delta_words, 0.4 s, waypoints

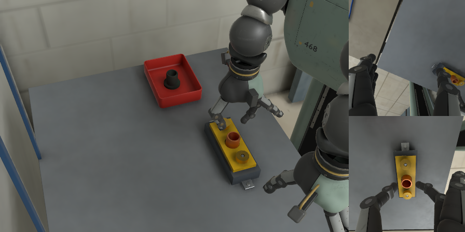R 147 683 608, -1 100 -1, 94 1 35, 37, tips 0 -28 145, 23 98 134, 0 27 147, -23 102 129. L 229 602 329, 0 100 0, -68 0 73, 126, tips 0 76 145, 23 -74 147, 0 -74 147, -23 -74 147. Base. Camera 785, 1 74 67, 100 -2 0

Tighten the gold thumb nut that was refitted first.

R left 12 down 17 away 32 tipaway 1 ccw 16 open 1t500500500i500502498m500501500r500500500 L right 0 B500500500
